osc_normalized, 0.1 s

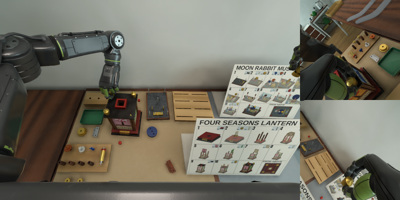R 353 -396 455, 0 0 -100, 92 40 0, 18, tips 15 28 124, 24 61 126, 6 61 125, -10 43 56, -22 42 51. L 464 176 214, 0 -2 -100, 96 -27 1, 18, tips 15 -28 124, 24 -60 125, 6 -62 125, -10 -43 56, -22 -41 51. Base. Head 0 55. Camera 95 -2 682, 57 0 -82, 0 -100 0

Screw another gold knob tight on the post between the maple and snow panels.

[0.000, 0.000, 0.000, 0.000, 0.000, 0.000, 0.93, 0.000, 0.000, 0.000, 0.000, 0.000, 0.000, 0.000, 0.000, 0.000, 0.000, 0.000, 0.000, 0.000, 0.000, 0.000, 0.000, 0.000, 0.000, 0.000, 0.000, 0.000, 0.60, 0.000, 0.014, 0.001, 0.001, -0.018, 0.000, 0.000, -0.019, 0.000, 0.000, 0.000, 0.000, 0.000, 0.000, 0.000, 0.000, 0.000, 0.000, 0.000, 0.000]
